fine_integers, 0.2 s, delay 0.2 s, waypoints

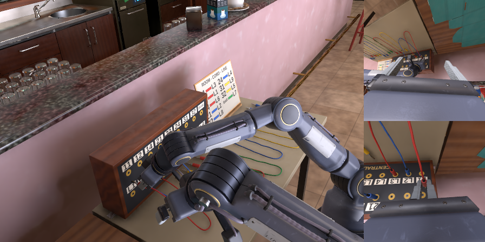R 581 189 157, 61 4 -79, -7 100 0, 13. L 312 332 326, 53 -28 -80, 47 88 0, 110. Base. Camera 3 719 832, 53 -68 -51, -81 -57 -8
58080,18884,15733,-857,24802,314,1252,31191,33153,32630,6007,24353,-2062,11000,0,0,0

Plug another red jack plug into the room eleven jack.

59413,18250,17440,-134,24774,-47,43,31149,33161,32636,6007,24352,-2061,11000,-24,-49,7
